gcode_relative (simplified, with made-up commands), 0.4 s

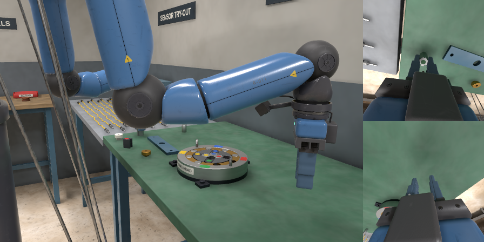R 413 -389 947, 0 0 -100, -78 -63 0, 31. L 401 338 897, 0 0 -100, -1 -100 0, 21. Base. Camera -86 -719 1188, 53 82 -23, 84 -54 0

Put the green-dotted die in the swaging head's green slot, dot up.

T2 G91 G1 X1.6 Y-57.1 Z61.3 A0.1 B0.0 C5.2 S0.4
